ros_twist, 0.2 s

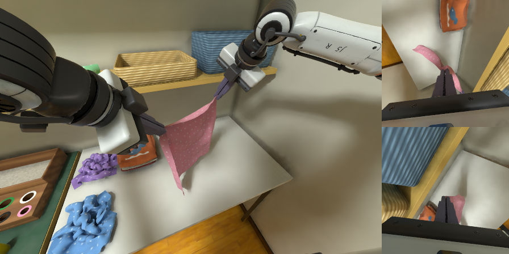R 573 -214 1157, 54 11 -83, -68 -53 -51, 2. L 420 12 1153, 51 -37 -77, 86 25 45, 3. Base. Head -12 40. Camera 153 -17 1377, 75 -16 -64, -21 -98 0

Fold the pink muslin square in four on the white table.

right_twist: {linear: {x: 0.033, y: 0.046, z: -0.006}, angular: {x: -0.23, y: -0.15, z: 0.34}}
right_gripper: {position: 0.002}
left_twist: {linear: {x: -0.067, y: -0.026, z: -0.005}, angular: {x: -0.16, y: -0.01, z: -0.28}}
left_gripper: {position: 0.005}
cmd_vel: {linear: {x: 0.000, y: 0.000}, angular: {z: 0.00}}
head: {pan: 0.00, tilt: 0.00}
